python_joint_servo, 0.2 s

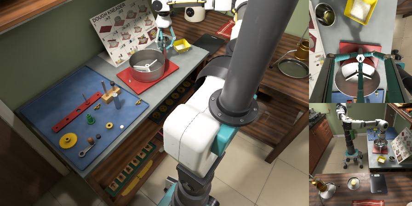R joints 85 72 -93 93 88 -82 -124, 540 -521 950, 0 0 -100, -83 56 0, 17, tips 0 -16 198, 14 8 198, -12 7 198. Torso joints 424. Base. Camera -73 263 1677, 43 -47 -78, -77 -63 -5
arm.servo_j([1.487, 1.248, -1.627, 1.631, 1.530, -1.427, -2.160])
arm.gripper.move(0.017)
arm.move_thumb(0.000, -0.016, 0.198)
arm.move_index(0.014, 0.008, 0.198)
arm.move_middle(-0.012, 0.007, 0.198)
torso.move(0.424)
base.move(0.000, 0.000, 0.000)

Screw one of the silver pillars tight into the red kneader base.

arm.servo_j([1.496, 1.251, -1.638, 1.634, 1.533, -1.422, -1.537])
arm.gripper.move(0.002)
arm.move_thumb(0.000, 0.001, 0.193)
arm.move_index(-0.007, -0.004, 0.190)
arm.move_middle(0.007, -0.005, 0.190)
torso.move(0.425)
